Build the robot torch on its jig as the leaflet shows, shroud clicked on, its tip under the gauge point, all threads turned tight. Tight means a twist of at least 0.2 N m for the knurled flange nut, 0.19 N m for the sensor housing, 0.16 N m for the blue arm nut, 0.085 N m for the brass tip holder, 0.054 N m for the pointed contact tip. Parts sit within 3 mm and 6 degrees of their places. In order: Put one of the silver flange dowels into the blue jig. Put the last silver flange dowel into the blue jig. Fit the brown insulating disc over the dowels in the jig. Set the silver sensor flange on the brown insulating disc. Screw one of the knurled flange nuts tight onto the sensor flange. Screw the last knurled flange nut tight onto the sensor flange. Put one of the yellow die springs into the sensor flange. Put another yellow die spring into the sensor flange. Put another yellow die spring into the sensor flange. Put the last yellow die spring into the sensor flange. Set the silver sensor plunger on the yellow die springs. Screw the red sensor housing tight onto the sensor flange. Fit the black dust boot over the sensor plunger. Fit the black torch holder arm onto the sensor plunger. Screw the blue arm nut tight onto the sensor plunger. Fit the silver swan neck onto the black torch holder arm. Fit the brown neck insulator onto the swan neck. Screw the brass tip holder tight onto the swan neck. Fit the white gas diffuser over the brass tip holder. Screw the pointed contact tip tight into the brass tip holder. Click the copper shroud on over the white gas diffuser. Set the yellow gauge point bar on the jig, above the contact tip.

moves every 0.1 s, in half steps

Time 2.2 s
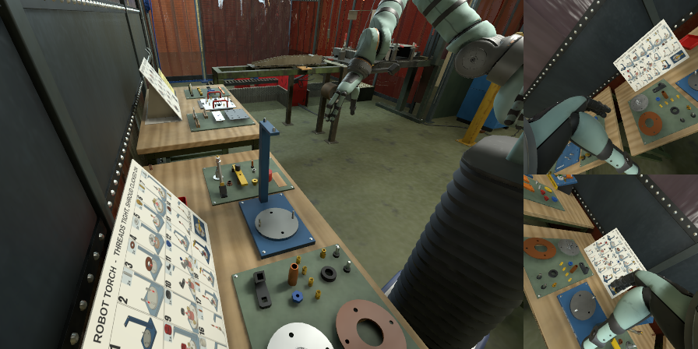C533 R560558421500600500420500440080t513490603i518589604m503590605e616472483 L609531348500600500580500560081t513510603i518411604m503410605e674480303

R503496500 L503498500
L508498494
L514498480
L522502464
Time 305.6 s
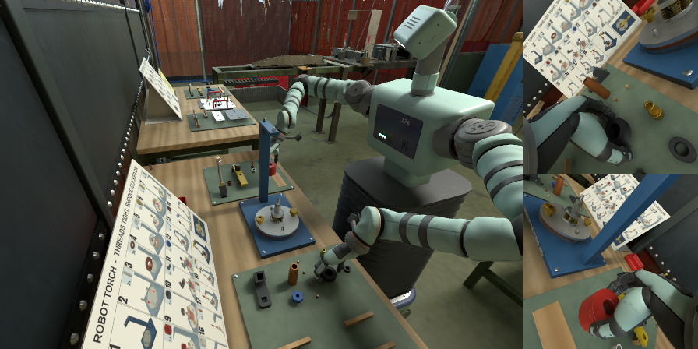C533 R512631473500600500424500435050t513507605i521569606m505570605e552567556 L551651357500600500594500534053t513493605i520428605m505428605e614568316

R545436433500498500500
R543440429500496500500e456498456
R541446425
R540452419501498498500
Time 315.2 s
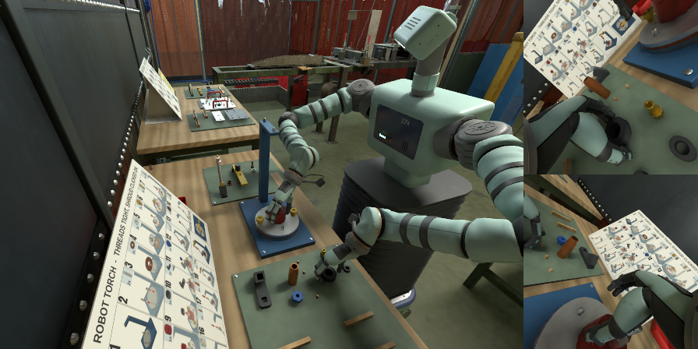C533 R516633395488599488431483430065t515499604i520576605m505576605e531591491 L551651357500600500594500534053t513493605i520428605m505428605e614568316

R472496480t498506500
R466496488t497506500
R463498501t496505500
R464498512t495503500
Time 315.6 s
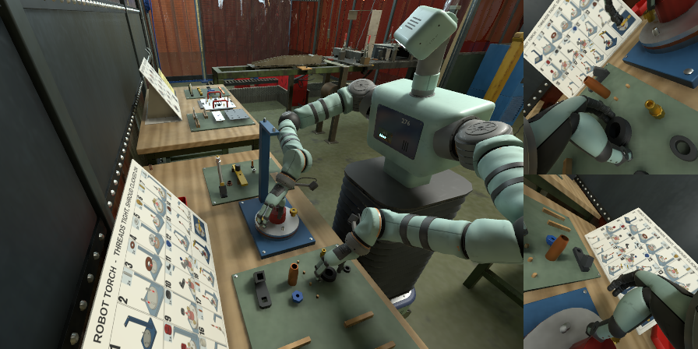C533 R510633391488599488430483430059t516504604i520576605m505576605e531589488 L551651357500600500594500534053t513493605i520428605m505428605e614568316

R468498523t494500500
R473498530t494498500
R482498537t494495500
R493498541t495493500
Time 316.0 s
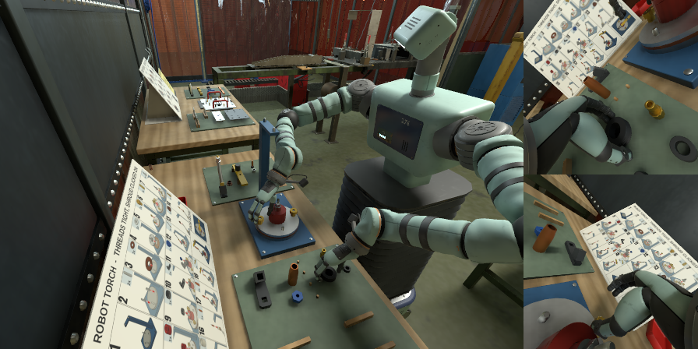C533 R503633395488599488430483430054t513510604i520576605m505576605e530588493 L551651357500600500594500534053t513493605i520428605m505428605e614568316

R503498541t497490500
R514498540t499489500
R525498533t502490499e499498530
R531498525t504491499
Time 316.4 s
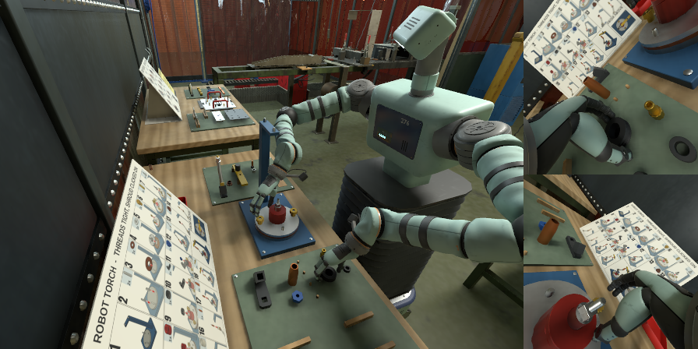C533 R505633404488598488431483430061t507503605i520576605m505576605e529588501 L551651357500600500594500534053t513493605i520428605m505428605e614568316

R535498514t505494499
R537498505t506496500
R538498495t506499500
R535498485t505501501
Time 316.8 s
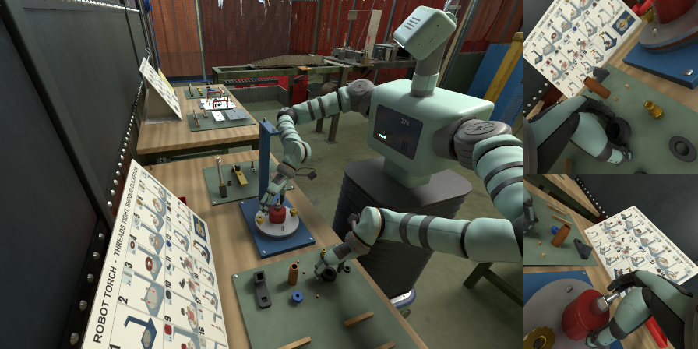C533 R513633405488598487431483430067t512496604i520576605m505576605e530590502 L551651357500600500594500534053t513493605i520428605m505428605e614568316

R527496476t503504501
R520496470t501505501
R508498468t499505500
R499498466t499505500
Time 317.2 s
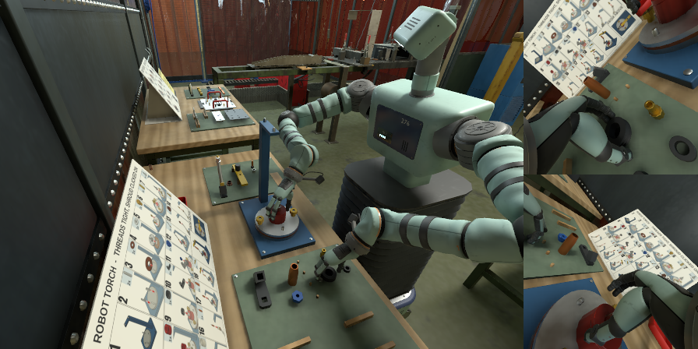C533 R517633399488599488431483430065t514498604i520576605m505576605e531592495 L551651357500600500594500534053t513493605i520428605m505428605e614568316

R490496468t498505500
R480496471t498506500
R471498479t497506500
R466496491t497506500
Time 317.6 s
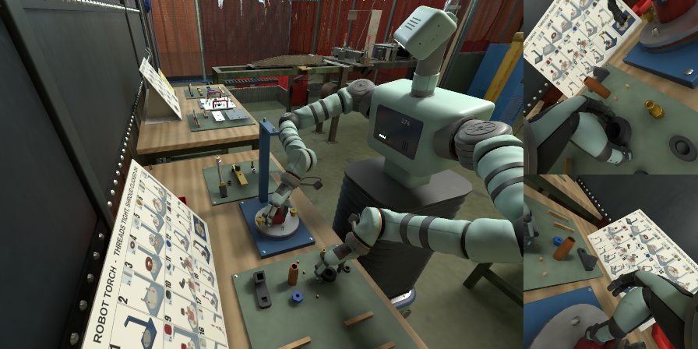C533 R513633392488599488430483430063t516501604i520576605m505576605e531591489 L551651357500600500594500534053t513493605i520428605m505428605e614568316

R465496502t495505500e496486499
R463496511
R467498522t493500500
R475498531
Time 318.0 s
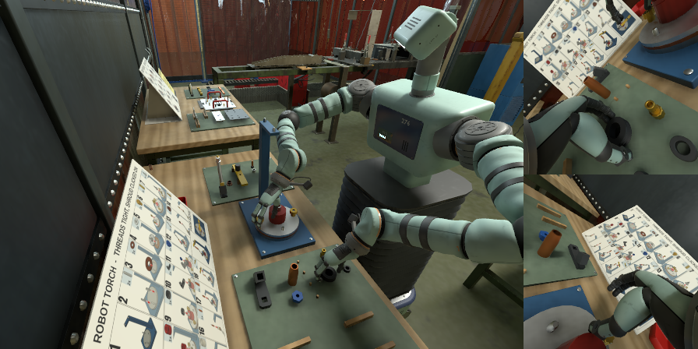C533 R506633392488599488430483430056t515508604i520576605m505576605e530588490 L551651357500600500594500534053t513493605i520428605m505428605e614568316

R484498536t494495500
R493498541t496493500
R504498542t498492500
R515498538t500491500
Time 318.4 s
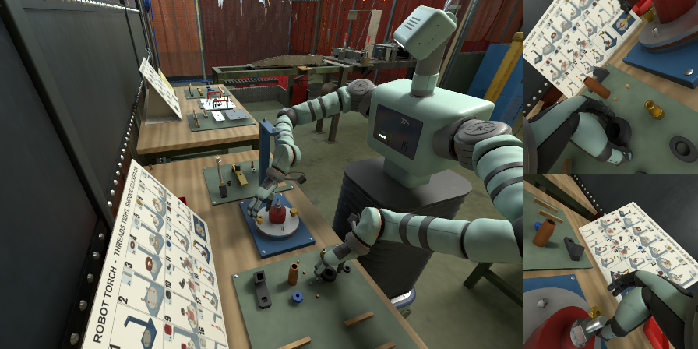C533 R503633401488599488431483430056t508507605i520576605m505576605e530588497 L551651357500600500594500534053t513493605i520428605m505428605e614568316

R523498532t503491499
R531498525t504491499
R537498515t505493499
R537498505t506495500
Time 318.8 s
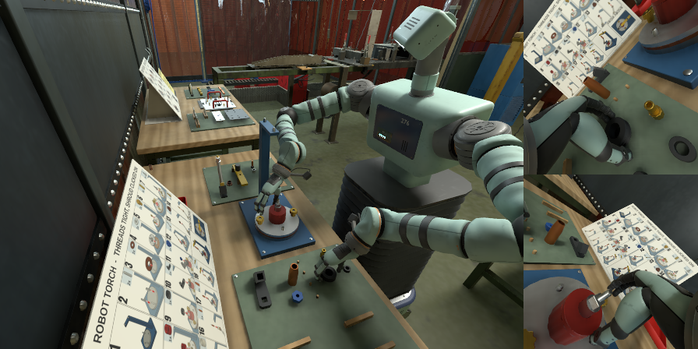C533 R508633406488598488431482430064t508500604i520576605m505576605e530590503 L551651357500600500594500534053t513493605i520428605m505428605e614568316

R536498494t506499500
R534496484t505501500e501502480
R527496476t504503501e500500472
R520498470t503504501
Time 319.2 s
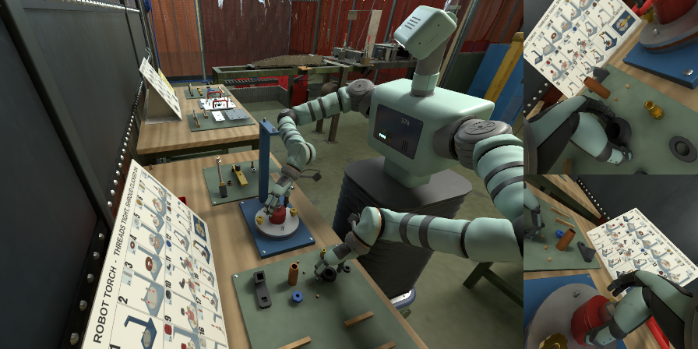C533 R516633403488598488431483430067t514497604i520576605m505576605e531591499 L551651357500600500594500534053t513493605i520428605m505428605e614568316

R509498466t501505501
R501496467
R490496468t499505500
R483498473t498505500
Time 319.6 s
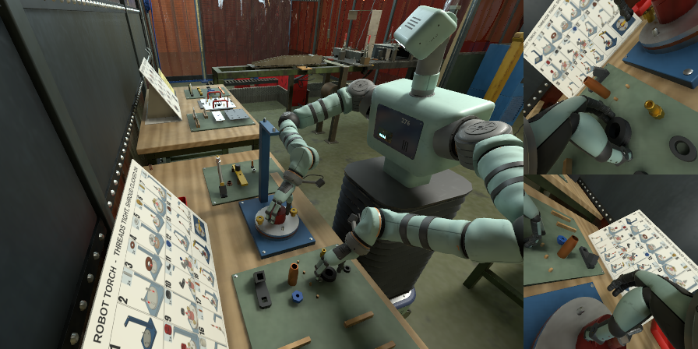C533 R516633395488599488431483430063t516500604i520576605m505576605e531591491 L551651357500600500594500534053t513493605i520428605m505428605e614568316

R489498485t497504500
Rt496503500
hold
Rt496501500
R497496503
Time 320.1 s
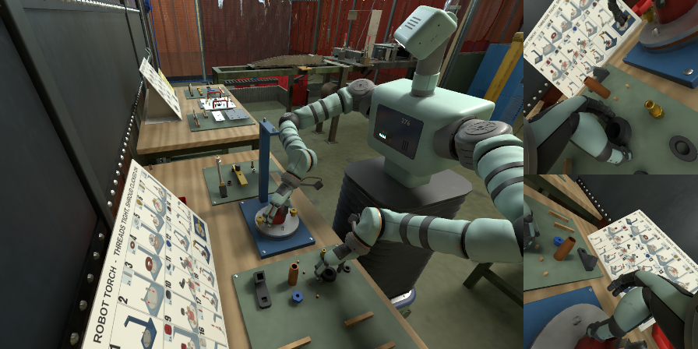C533 R514633393488599488431483430060t515504605i520576605m505576605e531591489 L551651357500600500594500534053t513493605i520428605m505428605e614568316

R486496499t495500500
R471498494
R463498501t494500500
R463498511t493499500
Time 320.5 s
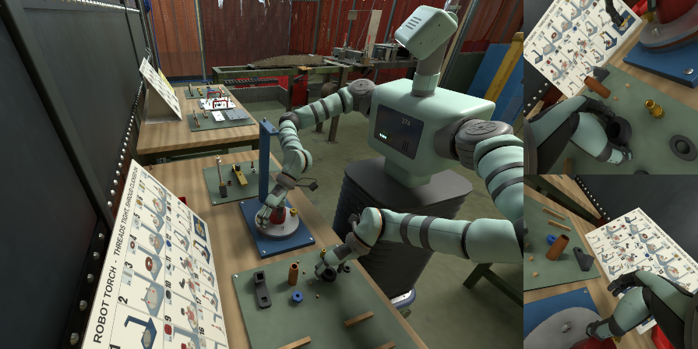C533 R509633391488599488430483430059t516505605i520576605m505576605e531590488 L552651357500600500594500534053t513493605i520428605m505428605e614568316

R467498522t492498499
R473498532t492495499
R484498539t493493499e493492531
R494498539t496491499
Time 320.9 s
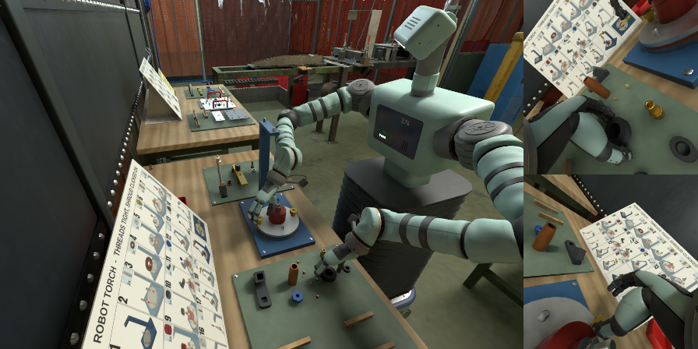C533 R503633397488599488430483430055t509508605i520576605m505576605e530588493 L551651357500600500594500534053t513493605i520428605m505428605e614568316

R504498539t498490499
R515498538t501490499
R524498530t503491499
R529498524t505493499
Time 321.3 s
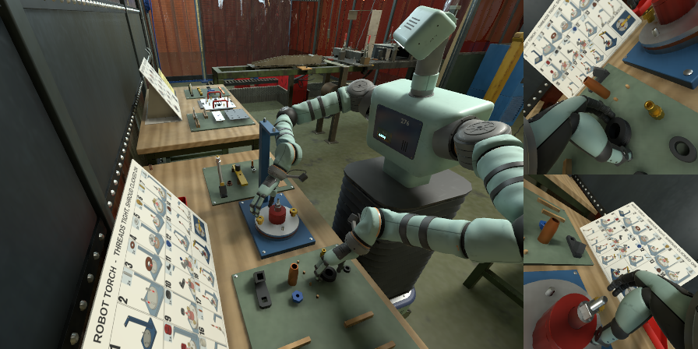C533 R505633404488598488431483430064t507499604i520576605m505576605e530589501 L551651357500600500594500534053t513493605i520428605m505428605e614568316

R535496514t506497500
R537496505t506499500
R536498494t505501500
R533498485t504503501
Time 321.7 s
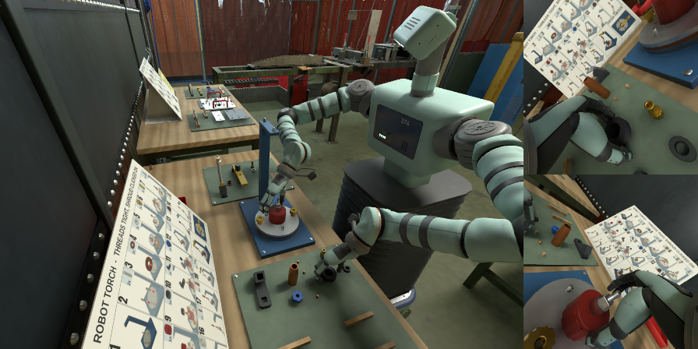C533 R513633405488598488431483430067t512496603i520576605m505576605e530591502 L551651357500600500594500534053t513493605i520428605m505428605e614568316

R527498476t503504501
R520496470t503505501
R509496466t502505500
R501498464t501507501e499496463
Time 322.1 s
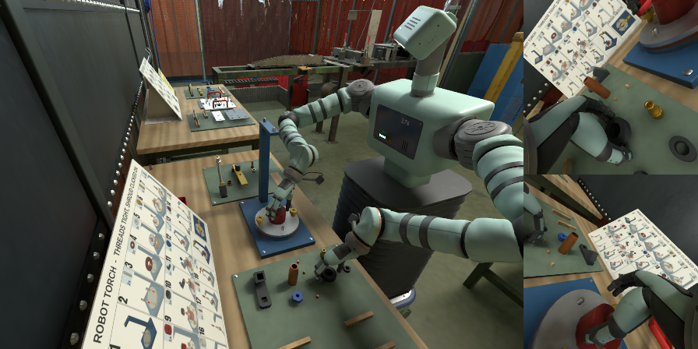C533 R517633399488599488431483430065t515498604i520576605m505576605e531592495 L551651357500600500594500534053t513493605i520428605m505428605e614568316

R490498468e499492466
R480496474t498506501
R472496480
R468496489t496504500
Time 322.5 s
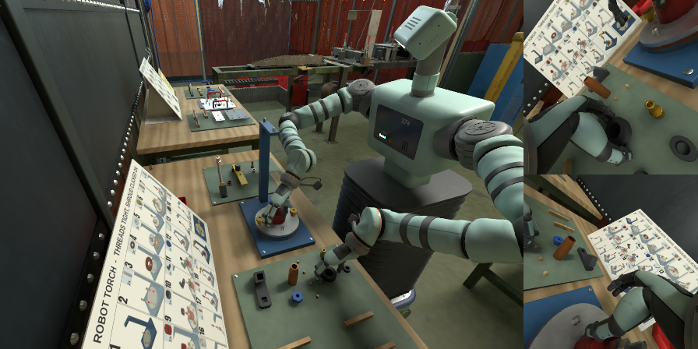C533 R514633393488599488431483430061t516502605i520576605m505576605e531591489 L551651357500600500594500534053t513493605i520428605m505428605e614568316

R465496502
R464498512t495501499
R468498520t494499499
R473498530t493497499
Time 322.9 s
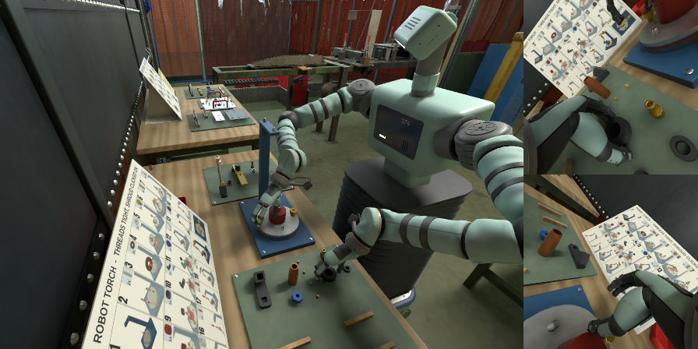C533 R506633392488599488430483430056t516508605i520576605m505576605e530589490 L551651357500600500594500534053t513493605i520428605m505428605e614568316

R482498537t494494500
R493498541t495492500
R505498541t497491500
R515498538t499490499
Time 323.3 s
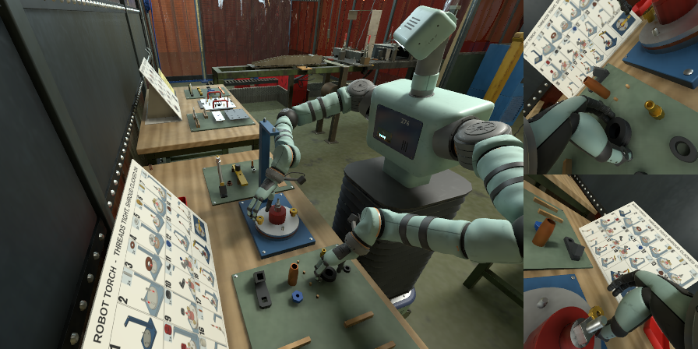C533 R503633401488598488431483430057t508507605i520576605m505576605e530589497 L551651357500600500594500534053t513493605i520428605m505428605e614568316

R525498533t502491499e500498531
R532498527t504492499
R537498515t505493499
R536498506501498498500t506497500
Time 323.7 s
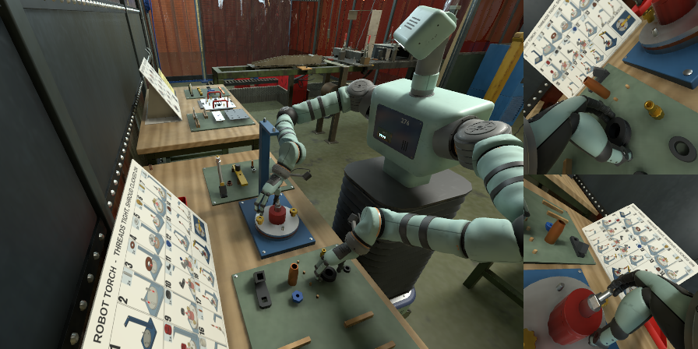C533 R508634406488598487431482430065t508499604i520576605m505576605e530589503 L551651357500600500594500534053t513493605i520428605m505428605e614568316

R533500504508488494500
R526504503515478489500t504501501
R521506496517474486500t501504501
R518506491517476486500t500505501
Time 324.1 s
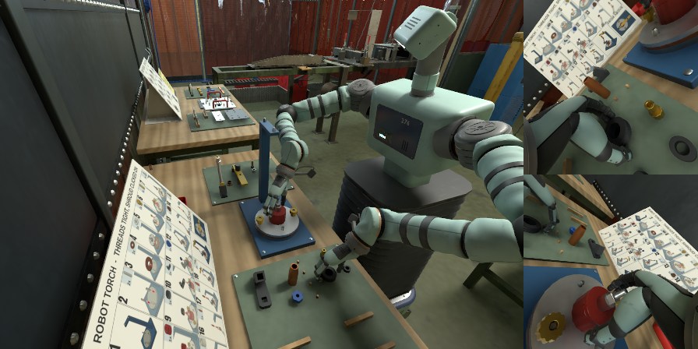C533 R515635406496600495441494420066t514498604i520576605m505576605e529586501 L551651357500600500594500534053t513493605i520428605m505428605e614568316

R512502495510484490500
R506496499
Rt499501500
hold
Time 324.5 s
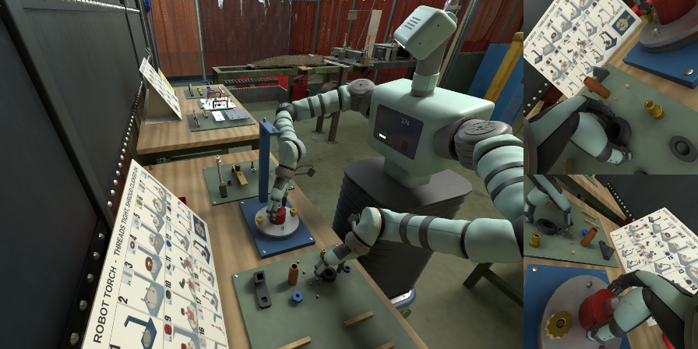C533 R516636405500600500446500416062t513502605i520576605m505576605e528584499 L551651357500600500594500534053t513493605i520428605m505428605e614568316

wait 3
R502498501
hold
hold
R502496501500502500500t500502500i500497500m500497501
R502496501500504500500t500504500i500494500m500495501
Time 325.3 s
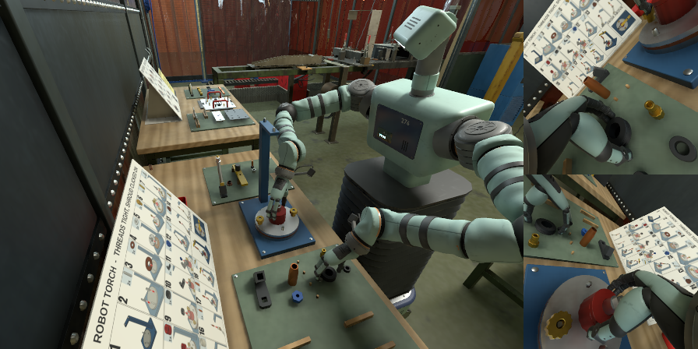C533 R516636405501600500445500416060t513503605i520575605m505575605e528584499 L551651357500600500594500534053t513493605i520428605m505428605e614568316

R502496501500504500500t500504500m500495500
R502498501500504500500t500504500i500495500m500495500
R502498501500506500500t500504500i500499500m501500500
Rt500505500i500497500m500497500
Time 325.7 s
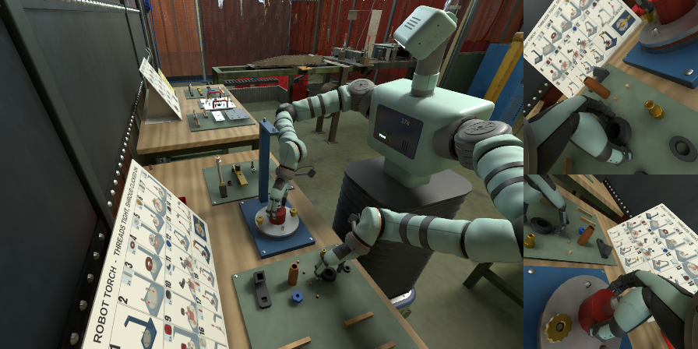C533 R516636405501600500442501418054t512505605i520571605m506572606e528584499 L551651357500600500594500534053t513493605i520428605m505428605e614568316

R502496504500504500500t501517499i499492500m500492499
R502496504500508500500t502528496i499486499m499486497
R502498501500528500500t503530494i499484498m499484496
R502498501502550501500t504530494i498483498m499482496
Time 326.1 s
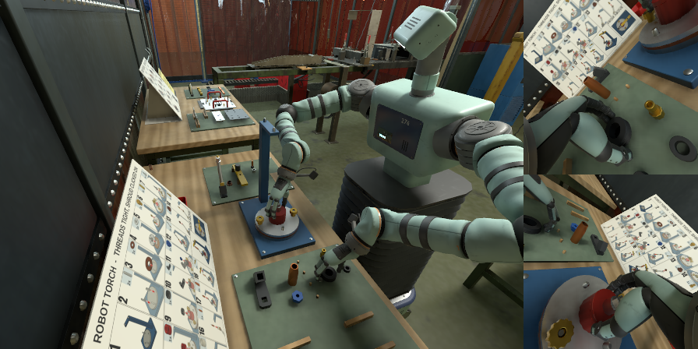C533 R516636405501600500434501425050t511508605i521570605m505571605e529585497 L551651357500600500594500534053t513493605i520428605m505428605e614568316

R500498503500558503500t505530494m500483496
R500498503499558502500t506530494
R502498504500560500500t507530494e504502457
R502498504500562500500
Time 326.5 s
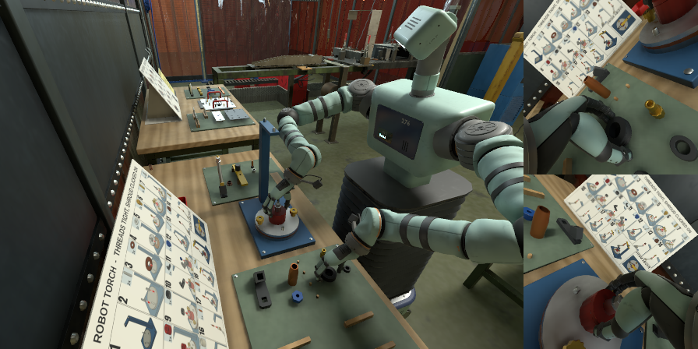C533 R516636405501600500406501466049t506508604i522569605m507572605e529586489 L551651357500600500594500534053t513493605i520428605m505428605e614568316

R501498506502562501500t512530494m498482496
R502496504502556501500
R503496503500536500500t519530494i496483497
R503496503500516500500t521530494
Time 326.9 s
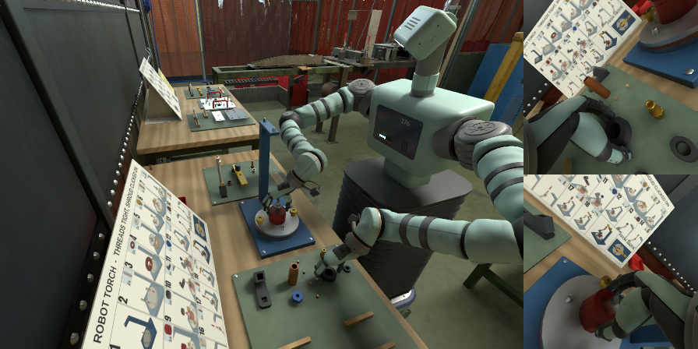C533 R516635405500600500400500496049t505509604i523569605m506572605e531587481 L551651357500600500594500534053t513493605i520428605m505428605e614568316

hold
Rt519530493i495483497
R502496504500500500500
hold
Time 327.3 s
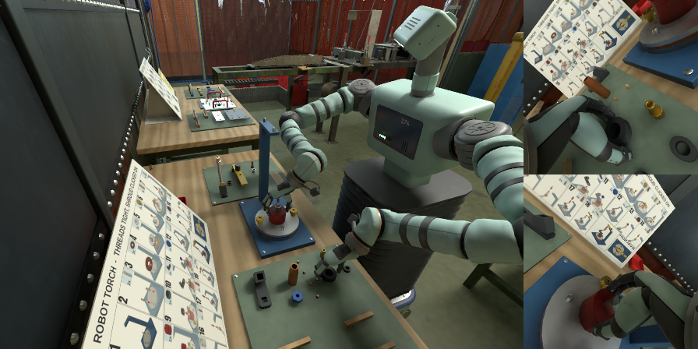C533 R516635405501600500400501494049t509509604i523569605m506572605e531587481 L551651357500600500594500534053t513493605i520428605m505428605e614568316

Rt518530493
hold
Rt514526495i495485498m499484497 Lt500499500i500501500m500502500
Rt504511499i498494499m499493499 Lt500496500i500505500m500505500
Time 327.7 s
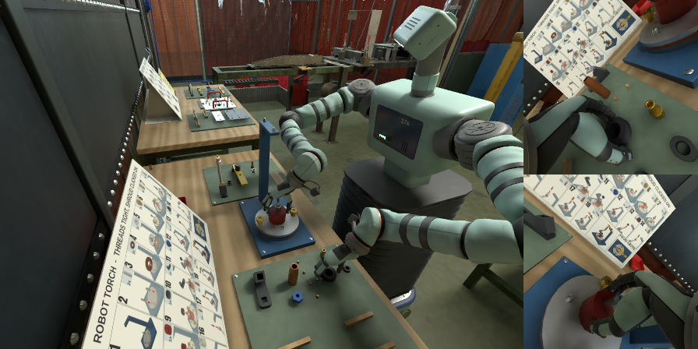C533 R516635405501600500400501494050t514508605i522569605m505572605e531587481 L551651357500600500594500534053t513493605i520428605m505428605e614568316

Rt495500500i501500500m501500500
Rt492498500i501502500m501501500 Li500505500m500505500
Rt493498500i500502500m500502500 Lt500496500i500505500m500505500
Rt495498499i499502500m500502500 Li500505500m500505500
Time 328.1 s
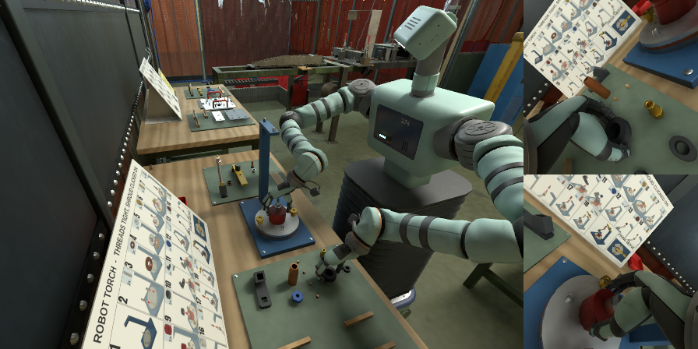C533 R516635405500600500400500496054t511506605i523572605m506575606e531587481 L551651357500600500594500534041t513489605i520435605m505435605e614568316

Rt498496499i499504500m500504500 Lt500496500i500505500m500505500
Rt500491499i498509500m500508500 Lt500500499i500505500m500505500
Rt502494500i498507500m500506500 Li500501500m500501500
Ri498503500m499502500 Lt500493499i500502499m500502499
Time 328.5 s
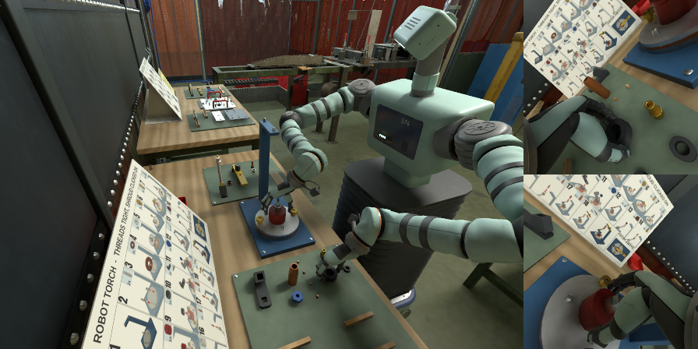C533 R516635405500600500400500496068t510500604i521579605m506581606e531587481 L551651357500600500594500534039t513490604i520438606m505438605e614568316

Rt502500501m499498500 Lt501485499i499504499m500504499
Lt501481498i499508499m500507498
Li499508499
R502496504500502500500 Lt501483497i499511498m500509497
